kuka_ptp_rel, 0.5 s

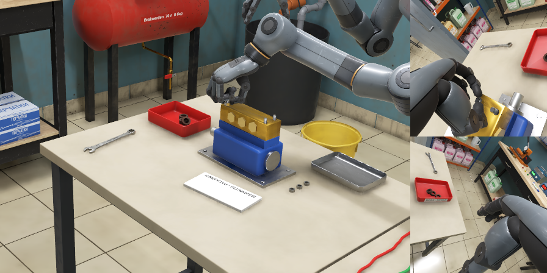R joints 9 10 -18 135 -2 -106 22, 480 -176 263, 0 0 -100, 100 0 0, 96, tips 17 -13 122, 29 106 123, 6 107 125, -18 107 121. L joints 23 42 -40 109 16 -78 62, 590 189 142, 0 -1 -100, -98 -20 1, 2, tips 17 -32 107, 25 -57 108, 6 -44 74, -13 -40 66. Torso joints 740. Base. Camera 633 1745 787, 0 -90 -43, -100 -3 5

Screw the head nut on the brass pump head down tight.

R: PTP_REL {A1 0.07, A2 0.01, A3 0.30, A4 -0.25, A5 0.25, A6 0.14, A7 -0.13}
L: PTP_REL {A1 7.09, A2 13.05, A3 -0.81, A4 -4.58, A5 46.29, A6 23.17, A7 -61.82}
L: GRIP(0.0)
L: SET_thumb({thumb_x 1.8, thumb_y -7.5, thumb_z -3.3})
L: SET_index({index_x 0.0, index_y 6.9, index_z -3.8})
L: SET_middle({middle_x 0.0, middle_y -0.1, middle_z -4.0})
L: SET_ring({ring_x -0.1, ring_y -0.1, ring_z -4.0})
